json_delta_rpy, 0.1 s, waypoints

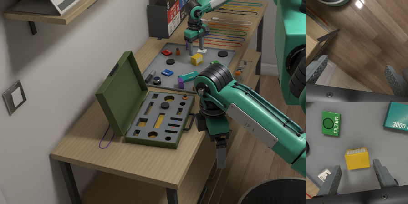R 477 -494 77, -1 0 -100, 62 78 0, 62. L 342 490 343, -1 0 -100, -30 95 0, 110. Base. Camera 295 1333 1118, 19 -79 -59, -98 -16 -10

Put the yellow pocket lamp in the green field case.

{"right": {"position": {"x": 0.2, "y": 0.5, "z": -4.3}, "rotation": {"roll": 0.0, "pitch": 0.0, "yaw": -0.5}}, "left": {"position": {"x": -0.3, "y": 0.6, "z": -0.2}, "rotation": {"roll": 0.0, "pitch": -0.2, "yaw": -0.9}}, "base": {"forward": 0.2, "left": 0.2, "turn_left": 0.0}}
